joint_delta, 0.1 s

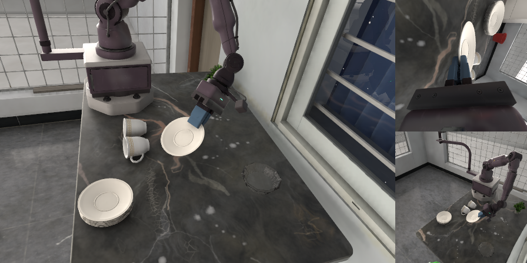R joints -64 51 -30 103 156 -46 35, 365 162 873, 28 -59 -75, 32 -68 66, 3. Camera 911 -66 1302, -73 31 -61, 33 94 9

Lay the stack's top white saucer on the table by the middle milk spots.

R499526579490471414645497
